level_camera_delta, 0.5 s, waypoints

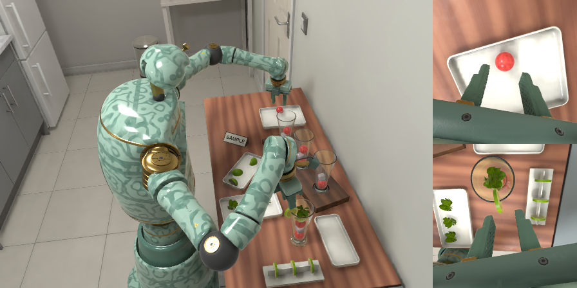R 147 843 743, 17 98 7, 34 1 -94, 29. L 221 1006 1509, 8 98 16, 90 0 -43, 43. Base. Camera 1083, -5 64 77, 100 8 0

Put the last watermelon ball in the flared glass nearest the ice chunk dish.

R500500500 L503552508500500500500 B500500500
